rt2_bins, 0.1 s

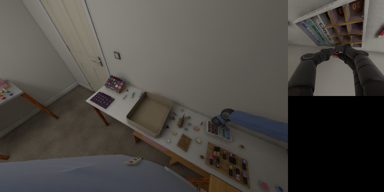R 736 -529 77, 43 -47 -77, 48 84 -25, 6, tips 0 -16 176, 15 7 175, -15 17 178. Base. Camera 130 16 968, 61 22 -76, 33 -95 -1

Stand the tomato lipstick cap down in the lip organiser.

0 128 128 128 128 128 128 240 128 126 128 128 130 128 128 131 129 128 128 128
